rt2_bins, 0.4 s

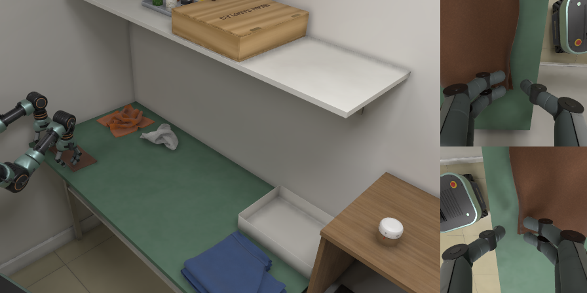R 565 -124 45, -3 10 -99, 96 -26 -5, 24, tips 0 -20 144, 12 21 146, -12 21 146. L 617 68 42, -2 -5 -100, -97 26 1, 20, tips 0 18 144, 12 -19 145, -12 -18 146. Base. Camera -430 -1438 1243, 72 39 -58, 50 -87 4

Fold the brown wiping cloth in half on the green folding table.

0 145 125 132 125 115 130 193 128 128 128 128 128 128 128 128 128 142 120 133 126 120 132 194 128 128 128 128 128 128 128 128 128 128 128 128
